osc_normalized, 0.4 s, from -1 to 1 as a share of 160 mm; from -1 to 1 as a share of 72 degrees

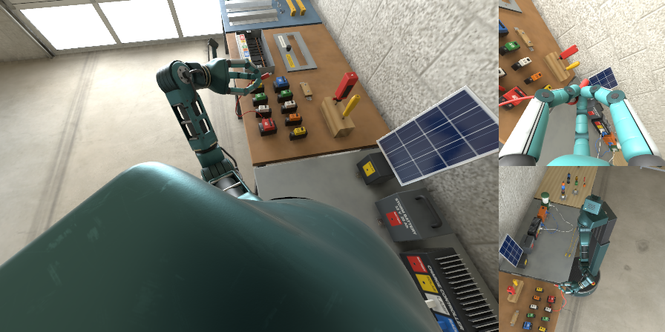R 454 346 332, 81 -54 -23, -38 -78 49, 2, tips 0 -11 152, 6 3 150, -8 5 152. Base. Head 41 64. Camera 76 41 720, 33 29 -90, 66 -75 0

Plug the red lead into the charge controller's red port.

[0.076, 0.223, 0.431, -0.040, -0.062, 0.046, 1.00, 0.000, 0.000, 0.000, 0.000, 0.000, 0.000, 0.000, 0.000, 0.000, 0.000, 0.000, 0.000, 0.000, 0.000]
